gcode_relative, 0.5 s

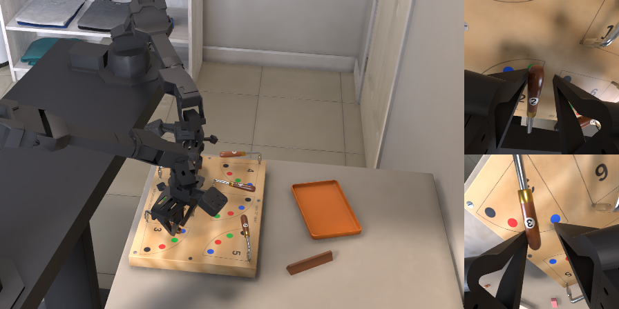R 424 -206 32, -1 0 -100, 30 96 0, 36. L 400 0 25, 7 -10 -99, 19 -98 11, 32. Camera 742 -1190 1034, -16 78 -61, 97 22 3

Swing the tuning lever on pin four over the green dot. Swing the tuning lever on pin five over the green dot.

T1 G91 G1 X-6.0 Y-3.4 Z4.6 A-0.4 B0.9 C-1.4 S39.9
T2 G91 G1 X-5.1 Y5.4 Z-0.8 A1.6 B1.0 C0.0 S40.4
